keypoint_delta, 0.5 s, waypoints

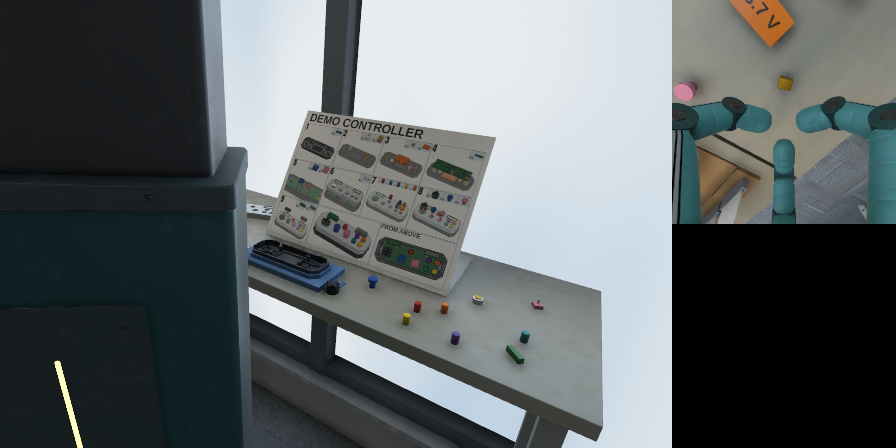R -422 323 932, 8 100 -4, -39 -1 -92, 23, tips 0 -20 136, 17 10 136, -17 10 136. Base. Camera 376, 2 38 92, 100 -6 0

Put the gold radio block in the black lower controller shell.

R523525503520498502495503506t500500500i500500500m500500500 B500500500
